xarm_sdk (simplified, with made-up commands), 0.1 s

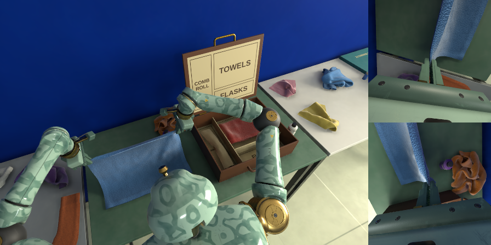R 586 -118 197, 18 21 -96, 98 0 18, 4. L 587 273 196, 18 -14 -97, -98 -1 -18, 4. Base. Camera 17 48 924, 62 -22 -75, -38 -93 -5
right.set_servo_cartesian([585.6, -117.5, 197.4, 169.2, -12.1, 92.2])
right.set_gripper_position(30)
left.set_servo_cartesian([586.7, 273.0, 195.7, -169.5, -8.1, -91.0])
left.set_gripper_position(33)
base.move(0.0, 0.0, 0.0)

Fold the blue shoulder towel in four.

right.set_servo_cartesian([601.2, -117.6, 184.2, 169.7, -12.1, 92.1])
right.set_gripper_position(11)
left.set_servo_cartesian([601.7, 272.3, 183.1, -170.0, -7.9, -91.1])
left.set_gripper_position(12)
base.move(0.1, 0.2, 0.0)
